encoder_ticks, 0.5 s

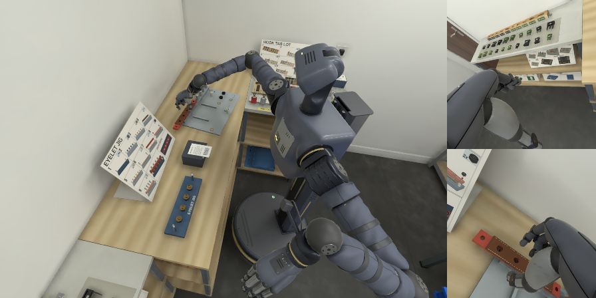R joints 64 87 -75 105 56 -55 55, 502 -508 133, -1 1 -100, 91 -42 -1, 31, tips 15 15 124, 15 79 125, 6 44 74, -10 40 66, -21 39 59. L joints 127 111 -91 136 -98 94 -144, 327 442 316, 0 0 -100, -97 -26 0, 96, tips 15 12 123, 21 -106 124, 4 -106 125, -13 -107 122, -28 -104 102. Torso joints 698. Base. Camera 475 560 990, -13 -64 -76, -98 17 2
2773,3036,1195,3238,2687,1425,2673,31,15,15,124,15,79,125,6,44,74,-10,40,66,-21,39,59,3496,3312,1018,3591,933,3122,411,96,15,12,123,21,-106,124,4,-106,125,-13,-107,122,-28,-104,102,698,0,0,2048

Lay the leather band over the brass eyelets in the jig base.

2726,3036,1177,3107,2716,1529,2622,31,15,15,124,15,79,125,6,44,75,-10,40,66,-21,39,59,3495,3312,1017,3591,932,3122,410,96,15,12,123,21,-106,124,4,-106,125,-13,-107,122,-28,-104,102,698,0,0,2048
